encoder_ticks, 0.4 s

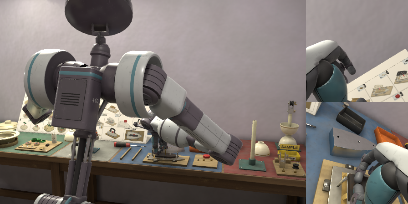R joints 62 34 -68 116 15 -94 80, 625 -54 36, 0 -1 -100, 97 -24 0, 0, tips 25 47 134, 31 70 136, 9 55 84. L joints 68 44 -32 106 26 -76 40, 845 301 343, 36 5 -93, -93 -10 -36, 39, tips 22 -17 145, 22 -99 147, 9 -54 92. Torso joints 505. Base. Camera -988 -625 677, 92 35 -20, 36 -93 0
2750,2434,1275,3364,2218,975,2964,0,25,47,134,31,70,136,9,55,84,2821,2544,1680,3252,2342,1179,2505,39,22,-17,145,22,-99,147,9,-54,92,505,0,0,2048

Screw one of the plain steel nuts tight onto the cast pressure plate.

2756,2449,1269,3365,2235,1026,2916,0,25,46,134,30,70,135,9,55,84,2822,2544,1680,3251,2342,1180,2504,39,22,-18,146,22,-98,147,9,-54,92,505,0,0,2048
